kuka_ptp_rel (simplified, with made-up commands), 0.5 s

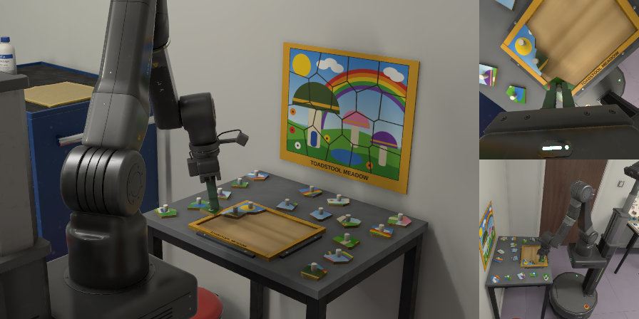R joints -28 36 116 -18 26 85, 430 92 861, 11 -9 -99, -66 -75 0, 10. Torso joints 458. Base. Camera -597 -908 1454, 70 63 -32, 67 -74 1

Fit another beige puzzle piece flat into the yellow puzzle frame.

PTP_REL {A1 -0.42, A2 2.86, A3 2.71, A4 -4.01, A5 -4.79, A6 6.47}
GRIP(0.4)
